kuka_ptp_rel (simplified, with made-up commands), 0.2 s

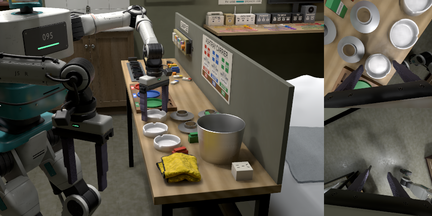R joints 104 47 -108 74 101 -85 -70, 549 -347 128, 0 0 -100, -100 -9 0, 70. L joints 101 67 -118 118 -95 72 35, 383 312 25, 0 0 -100, -26 -96 0, 110. Torso joints 316. Base. Camera 1042 -943 606, -42 83 -36, 90 45 0

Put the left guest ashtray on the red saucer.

L: PTP_REL {A1 -0.05, A2 -0.05, A3 0.01, A4 -0.07, A5 0.01, A6 -0.03, A7 -0.02}
L: GRIP(70.4)
